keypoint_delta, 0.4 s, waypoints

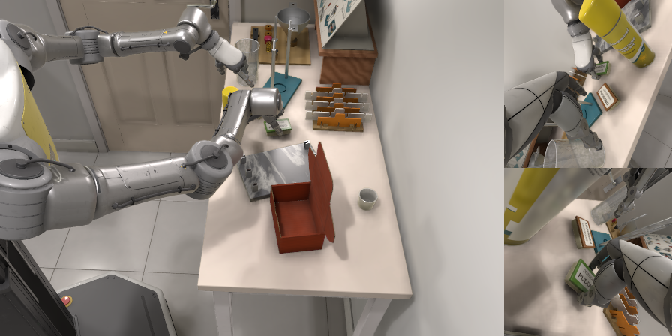R 86 988 1076, 37 93 6, -17 0 99, 30, tips 13 16 134, 16 77 135, 7 48 68, -11 46 60. L -48 895 1200, 19 93 32, -87 0 50, 68, tips 9 7 134, 17 -108 135, 6 -47 80, -11 -43 72. Base. Camera 1011, 0 74 67, 100 0 0

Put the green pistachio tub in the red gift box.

R500493500498500515503500487t500513499i501487497m500501499r500501500 L502499499503501497495501501t500500500m500500500r501500500 B500500500
